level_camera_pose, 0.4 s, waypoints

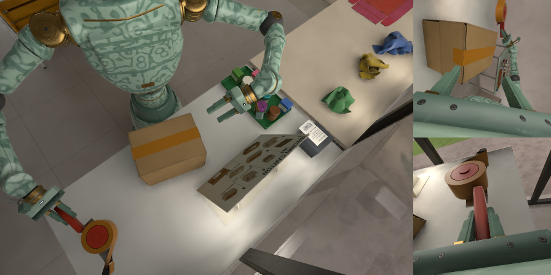R -453 876 46, 68 53 -51, -63 6 -78, 22. L 66 713 392, -81 48 -34, -48 -87 -10, 81. Base. Camera 1765, 4 92 39, 100 -5 0
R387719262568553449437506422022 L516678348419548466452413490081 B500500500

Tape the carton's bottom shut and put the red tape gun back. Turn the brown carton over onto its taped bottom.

R386739259568546443436500423000 L517678348419550468453413482081
